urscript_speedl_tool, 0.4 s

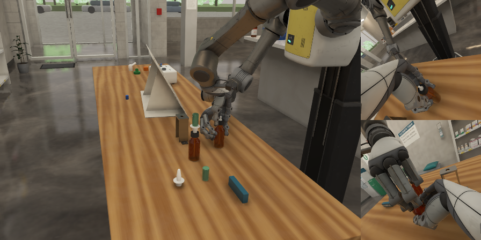R 145 446 976, 26 47 -84, -95 0 -30, 31, tips 14 25 134, 25 71 135, 7 73 135, -11 71 131. L 147 396 976, -1 100 1, -56 0 -83, 35, tips 14 -24 134, 26 -76 136, 6 -76 135, -11 -44 71. Base. Camera 500, 1 38 93, 100 -1 0

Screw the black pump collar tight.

speedl(in_tool([0.000, 0.000, 0.000, 0.00, 0.00, 0.00]), a=5) # right
rq_move(216) # right
set_thumb([0.000, 0.000, 0.000]) # right
set_index([0.000, 0.000, 0.000]) # right
set_middle([0.000, 0.000, 0.000]) # right
set_ring([0.000, 0.000, 0.000]) # right
speedl(in_tool([0.001, 0.000, 0.000, 0.00, 0.01, -0.01]), a=5) # left
rq_move(189) # left
set_thumb([0.002, -0.010, 0.002]) # left
set_index([0.000, 0.015, 0.000]) # left
set_middle([0.003, 0.010, 0.003]) # left
set_ring([0.000, 0.000, 0.000]) # left
set_base([0.000, 0.000, 0.000])
